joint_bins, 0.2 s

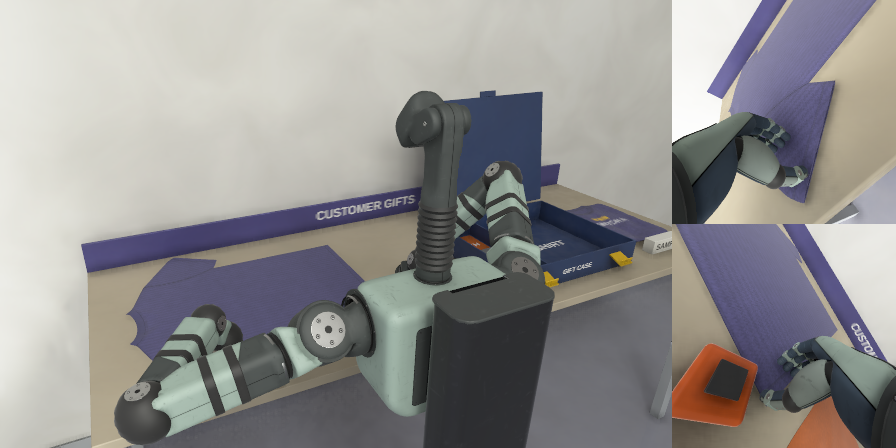R joints 126 33 28 125 21 26 -36, 467 -155 18, 0 1 -100, 94 33 0, 40, tips 13 13 104, 18 66 106, 3 65 105, -10 66 102. L joints 139 102 39 142 64 32 -57, 357 330 20, 0 0 -100, -100 0 0, 40, tips 12 -13 104, 18 -66 105, 4 -66 105, -10 -67 102. Torso joints 659. Base. Camera -603 490 813, 84 -38 -40, -42 -91 -1

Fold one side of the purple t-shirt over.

127 128 128 128 127 129 127 127 128 128 128 128 128 128 128 128 128 128 128 128 128 128 127 128 127 129 127 127 128 128 128 128 128 128 128 128 128 128 128 128 128 128 128 128
